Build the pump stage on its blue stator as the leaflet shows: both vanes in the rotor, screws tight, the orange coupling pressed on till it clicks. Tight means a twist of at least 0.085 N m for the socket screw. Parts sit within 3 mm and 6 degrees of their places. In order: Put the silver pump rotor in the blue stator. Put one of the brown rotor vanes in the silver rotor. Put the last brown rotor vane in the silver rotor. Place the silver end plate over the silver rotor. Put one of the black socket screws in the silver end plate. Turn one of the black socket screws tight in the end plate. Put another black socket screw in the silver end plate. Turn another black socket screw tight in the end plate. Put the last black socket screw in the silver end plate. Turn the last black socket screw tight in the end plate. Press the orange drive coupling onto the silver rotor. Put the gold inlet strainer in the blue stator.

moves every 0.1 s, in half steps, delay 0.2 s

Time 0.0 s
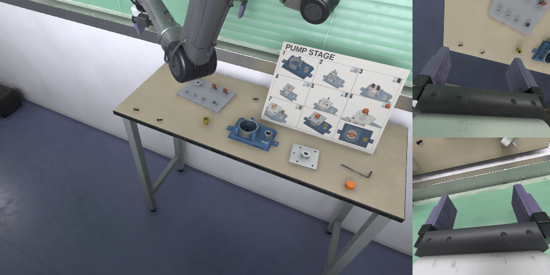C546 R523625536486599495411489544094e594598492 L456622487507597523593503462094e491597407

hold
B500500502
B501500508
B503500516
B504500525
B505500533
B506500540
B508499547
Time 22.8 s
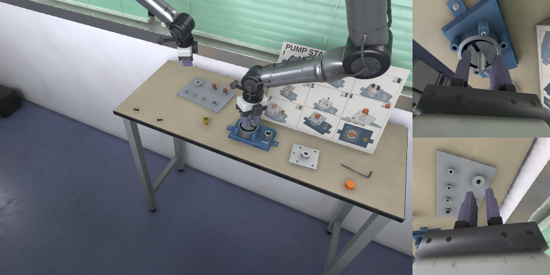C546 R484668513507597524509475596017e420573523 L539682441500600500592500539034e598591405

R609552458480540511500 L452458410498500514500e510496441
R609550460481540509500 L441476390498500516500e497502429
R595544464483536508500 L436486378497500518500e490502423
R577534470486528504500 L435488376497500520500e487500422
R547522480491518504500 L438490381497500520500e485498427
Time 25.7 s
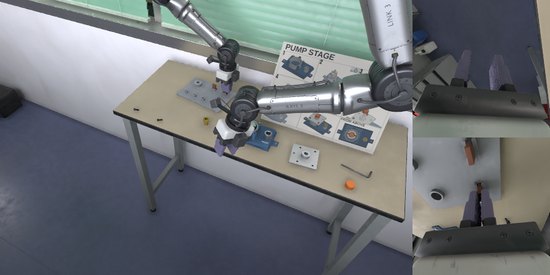C546 R522691499500600500558500582005e463592518 L513665390473596497588526539034e598589372

R501494498
R501486498
R503472490
R509456475500498500500
R518448449500496500500
R530448423500494500500e506514477
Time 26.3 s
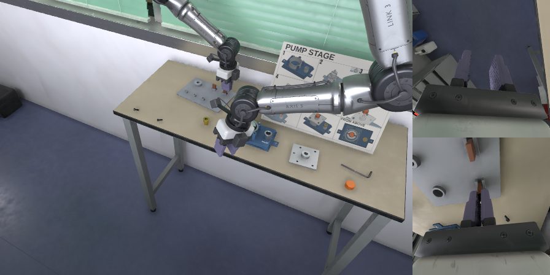C546 R523688498500600500558499582005e462591519 L513665390473596497588526539034e598589372

R539454399500494500500e518524457
R544460388500492500500e532528445
R545462384500492500500e540528438
R545462382500492500500e543526433
R543464381499492502500e547524428
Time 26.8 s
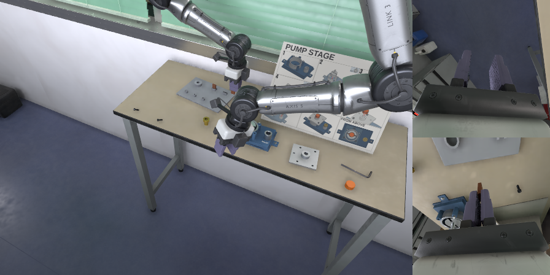C546 R530676478501600501554499584005e465595512 L513665390473596496588526539034e598589372

R543464381500492500500e551520423
R541472391500494500500e548516424
R536488406500494500500e543510429
R528512431
R516536457498498499500
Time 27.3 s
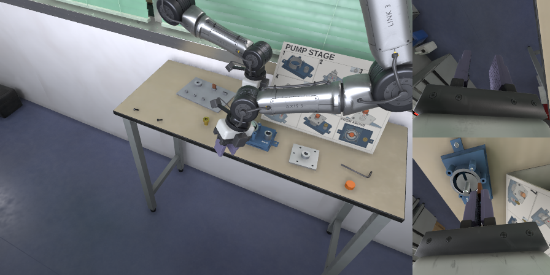C546 R541667448500600501548499588005e477601494 L513665390473596496588526539034e598589372

R505544481
R501540496
R500524500
R500510500
hold
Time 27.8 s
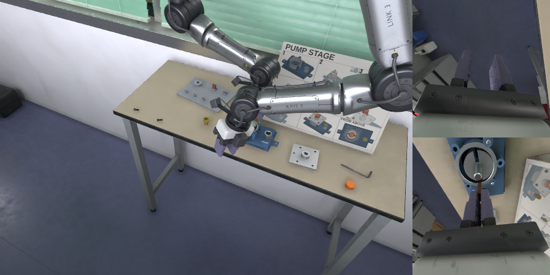C546 R545674438500600500546500589005e483601483 L513665390473596497588526539034e598589372

R500500500
hold
R500506500
R499516502
R498524501499500502500
R498530501
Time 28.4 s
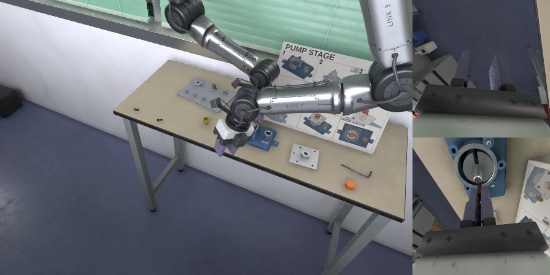C546 R545676438500600500546500589005e483601483 L513665390473596497588526539034e598589372

R498526499
R500518500
hold
hold
R500500500
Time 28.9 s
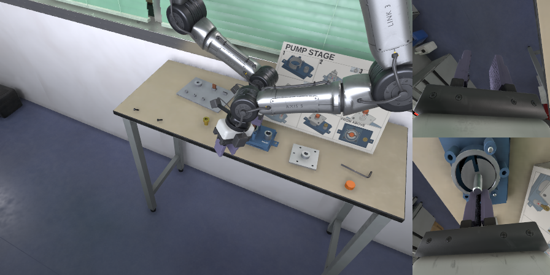C546 R545682438499600499546501589005e485601481 L513665390473596497588526539034e598589372

hold
hold
R500510500
R500520500
R500524500
R500518500
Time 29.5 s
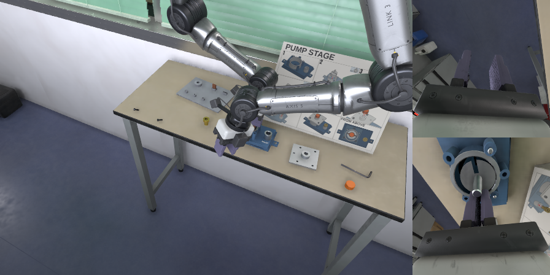C546 R545684438500600499546501589005e485601481 L513665390473596497588526539034e598589372

R500510500
hold
hold
hold
R500500500500500500512
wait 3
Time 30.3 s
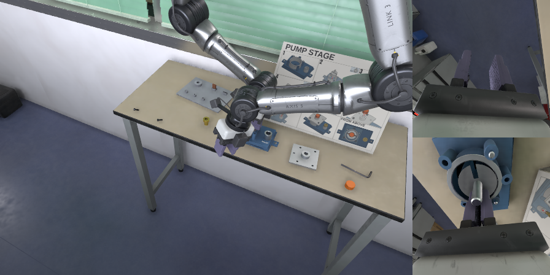C546 R545687438500600499546501589005e486601479 L513665390473596497588526539034e598589372

hold
hold
R500492500
R500476500
R500452500
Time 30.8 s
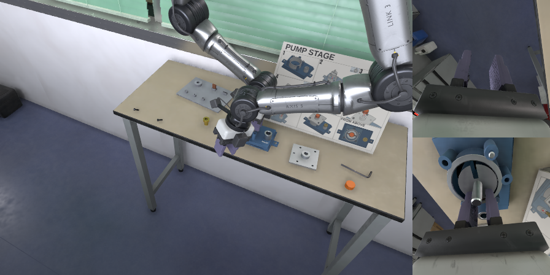C546 R545687438500600499546501589017e486601479 L513665390473596497588526539034e598589372

R499426502
R495416511e472500532
R486424527e466500538
R472452548501502502500
R460484576501504502500
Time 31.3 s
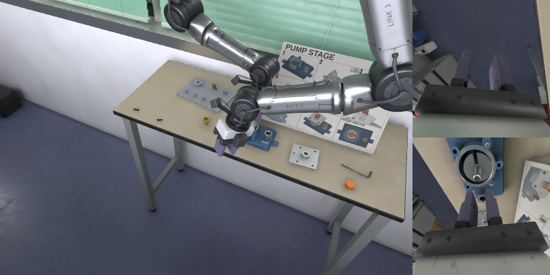C546 R545671439500600499546501589017e482601485 L513665390473596497588526539034e598589372

R451512594500506500500
R444528605
R441534608500504500500
R443534609500506500500
R445534609500506500500e444474561
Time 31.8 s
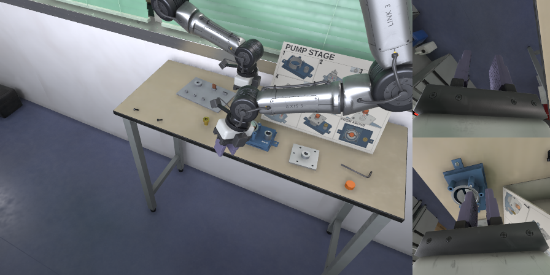C546 R533671460499600500549501587017e470599501 L513665390473596497588526539034e598589372

R443534609500506500500
R443536609
R443534609502506499500
R444534603
R449530594500504500500
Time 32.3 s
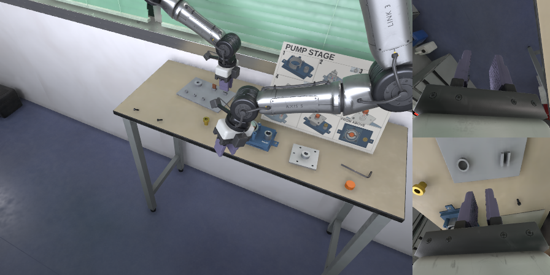C546 R519679488500600500553500585017e457592517 L513665390473596497588526539034e598589372

R460524578500504500500
R472516557e484486514
R483510531
R492504512
hold
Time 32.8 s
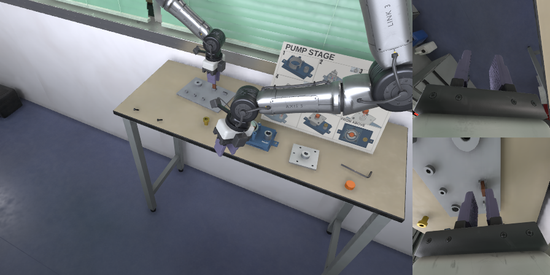C546 R508686508500600500556500583017e450585526 L513665390473596497588526539034e598589372

hold
hold
R502512501500502500500
R502524501500504500500
R502528499
R500522500
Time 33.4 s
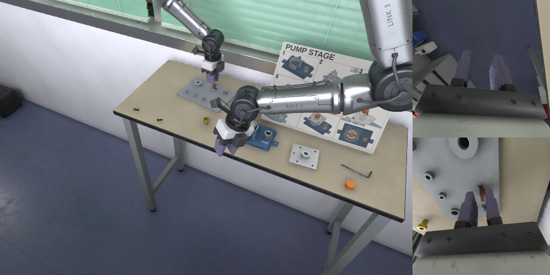C546 R507687509500600500557500582017e449585526 L513665390473596497588526539034e598589372

R500512500
hold
hold
R500500500500500500483
hold
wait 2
